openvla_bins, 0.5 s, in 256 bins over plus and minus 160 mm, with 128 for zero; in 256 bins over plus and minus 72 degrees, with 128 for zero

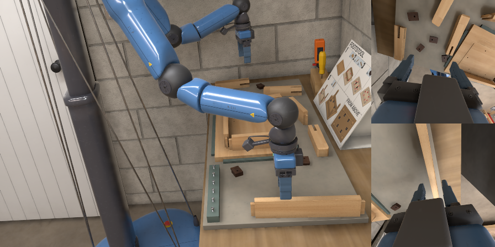R 262 172 1023, 14 89 44, -12 46 -88, 44. L 262 -296 1715, 13 89 44, 10 43 -90, 94. Base. Camera 753, -13 -89 -44

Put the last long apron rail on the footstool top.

131 146 139 128 128 128 95 128 128 128 128 128 128 255 128 128 128
